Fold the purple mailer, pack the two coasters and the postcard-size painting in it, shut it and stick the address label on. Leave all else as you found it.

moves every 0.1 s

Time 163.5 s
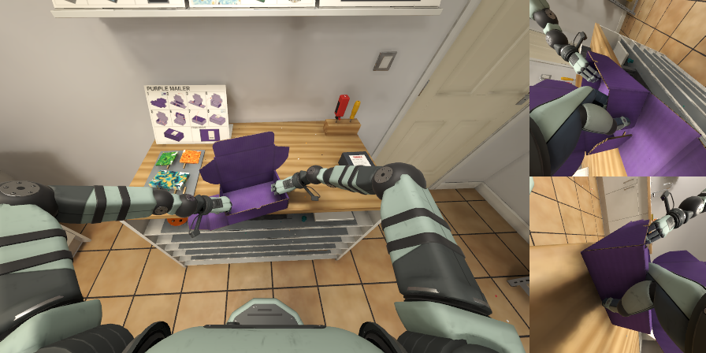C550 R517662365479588544406494467010t514524605i517547604m503546604r490547601e573575307 L462659338489593535405500470000t513468605i518455605m503458605r489459602e398566287 E500550

hold
Lt502491497i500501499
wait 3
Rt500514496i500498499
Rt502525491i500492497m501496499r500499500
Rt504536482i500486493m501493496r500497499
Rt504538480i499487493m501493496
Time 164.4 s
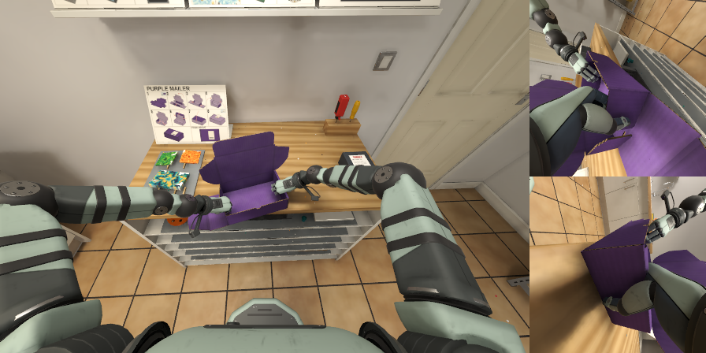C550 R518662365480588544406495467005t514526605i518543603m504544603r490546601e572575307 L462659338489593535405500470000t513468605i518455605m503457605r489459602e398566287 E500550

Rt504538480m500494497r500497499
Ri496490495
Rt504538479 Lt501492498
Ri494490495r501498499
Ri494489494
R501507496501499502500
R501510497501499501500
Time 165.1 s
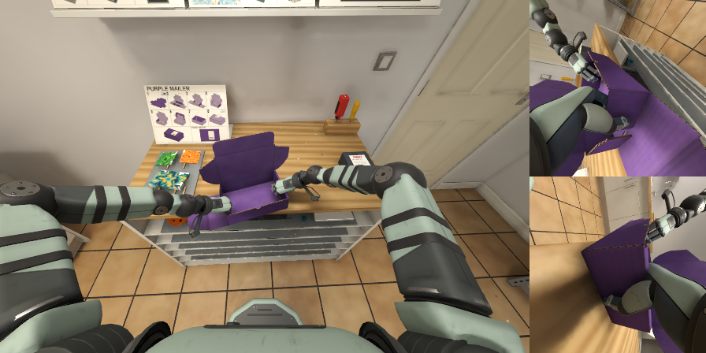C550 R517662365480587545405495468004t514526605i519542603m503543603r490544601e572574308 L462659338489593535405500470000t513468605i518455605m503458605r489459602e398567287 E500550

R501512497501499501500 Lm501504498
R501514498501500500500
R500515498502501499500
R500516497502501497500
R500517497502502496500
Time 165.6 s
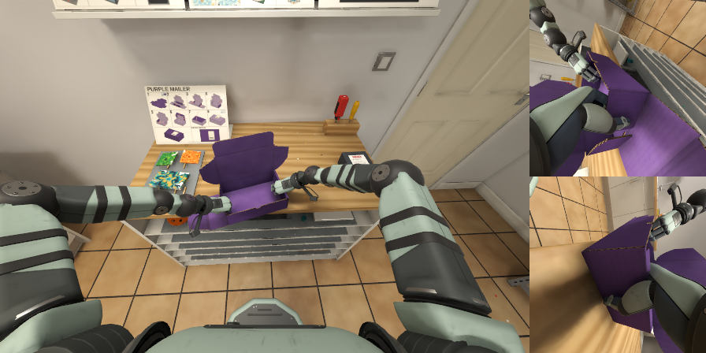C550 R517663366486587546405500470003t513527604i518543603m503544603r490544601e570573309 L462659339489593535405500470000t513468605i518455605m503457605r489459602e398567288 E500550

R500517497502502496500
R500517497502503495500
R500518498502503495500
hold
hold
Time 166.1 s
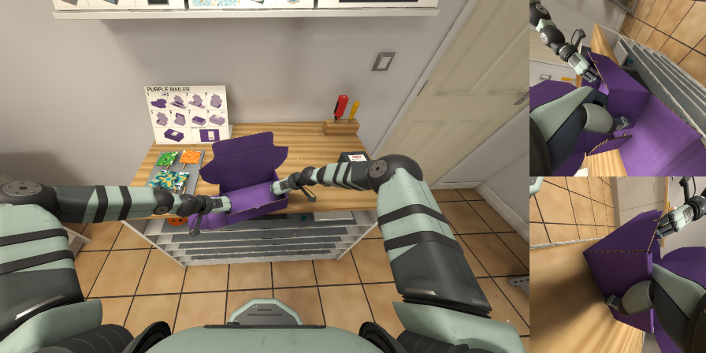C550 R517663367493587550404507474003t512529604i518544603m503545603r490545601e567570310 L462659339489593535405500470000t513468605i518455605m503457605r489459602e397567289 E500550

hold
R500517498501500499500t504529486i499490496m501495498r500499500
R501517499501499500500t503522491i499495498m501497499
R501517500501499501500t502517494i499497499m500498500r499500500
R502516500501498502500t502514496i499499500m500499501
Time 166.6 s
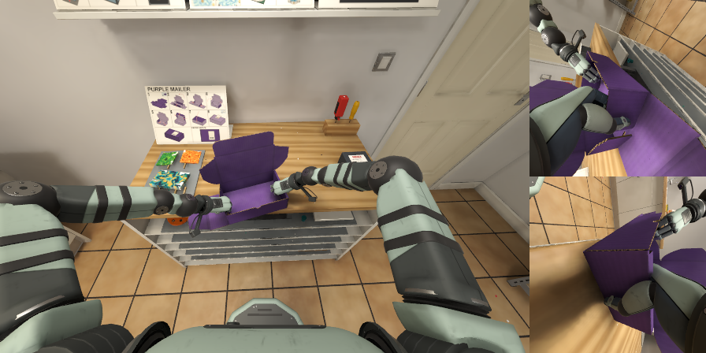C550 R517663367491587549404506472004t512527604i517544603m504545603r490545601e568571310 L462659340489593535405500470000t513468605i518455605m503457605r489459602e398567289 E500550

Rt501512497i500500501m500500501r500501500
Rt501511497i500501500
Rt501510497i500501500m500501500
R502516500t501509498i500502501r500501501
Rt501508498
Ri500502501
Rt501507498
R502517500
R502518500
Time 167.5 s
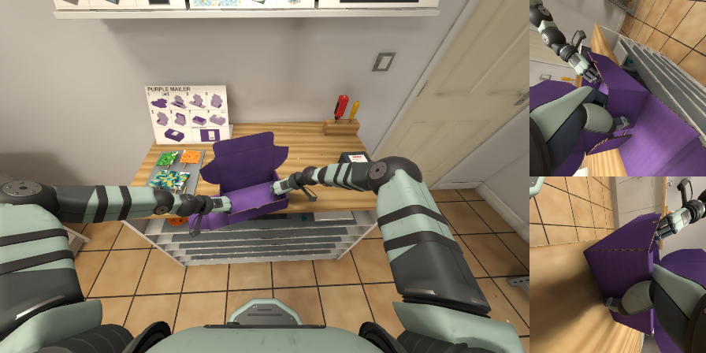C550 R517663367490587549404506471007t513526604i517545604m504546604r490547602e568571310 L462659340489593535405500470000t513468605i518455605m503457605r489459602e398567289 E500550

R502519500t500507499
R503520500
R503521500
R503522500
Ri501503501 Lt500491497i499502500r500501500
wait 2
R503516500501499502500t500504499i500502501
